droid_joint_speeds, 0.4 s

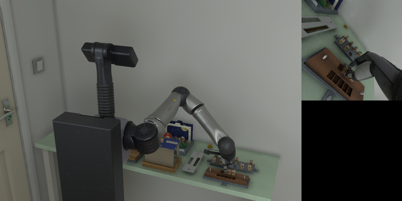R joints 113 9 -68 119 -65 78 51, 324 -454 45, 2 1 -100, 99 -10 2, 3, tips 13 28 105, 14 50 106, 5 37 54, -8 35 49. Torso joints 706. Base. Camera -1073 -602 917, 87 32 -36, 34 -94 -1

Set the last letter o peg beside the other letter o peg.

[0.00, 0.00, 0.00, 0.00, 0.00, 0.00, 0.00, 0.95, -0.003, -0.028, 0.007, -0.003, 0.025, 0.007, 0.000, 0.000, 0.000, 0.000, 0.000, 0.000, 0.000, 0.000, 0.000, 0.000]
